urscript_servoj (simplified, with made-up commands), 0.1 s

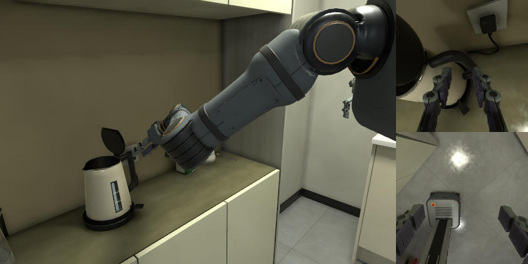R joints 54 0 59 0 -113 0, 642 -215 291, 0 0 -100, 0 -100 0, 106. L joints 2 51 85 4 -71 46, 495 654 215, 28 71 -65, 71 -61 -36, 33. Torso joints 900. Camera -388 413 562, 95 3 -30, 2 -100 -3
right: servoj([0.9483, -0.0003, 1.0213, -0.0008, -1.9681, 0.0000])
right: rq_move(0)
left: servoj([0.0422, 0.8931, 1.4903, 0.0768, -1.2373, 0.7959])
left: rq_move(175)
set_torso([0.900])

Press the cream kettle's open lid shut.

right: servoj([0.9478, -0.0001, 1.0223, -0.0004, -1.9690, 0.0000])
left: servoj([0.1621, 0.8556, 1.4706, 0.0439, -1.3893, 0.9015])
left: rq_move(194)
